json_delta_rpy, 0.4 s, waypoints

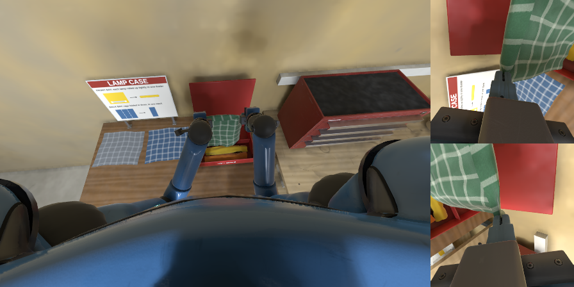R 505 -190 375, 74 0 -68, 68 0 74, 2. L 504 18 374, 74 0 -67, -67 -1 -74, 2. Base. Head -6 63. Camera 97 -7 919, 45 -5 -89, -10 -99 0

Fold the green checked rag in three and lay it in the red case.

{"right": {"position": {"x": 11.6, "y": -0.6, "z": 1.2}, "grip": 0.01}, "left": {"position": {"x": 11.6, "y": -0.6, "z": 1.2}, "grip": 0.00}, "base": {"forward": -0.8, "left": 0.0, "turn_left": 0.0}}
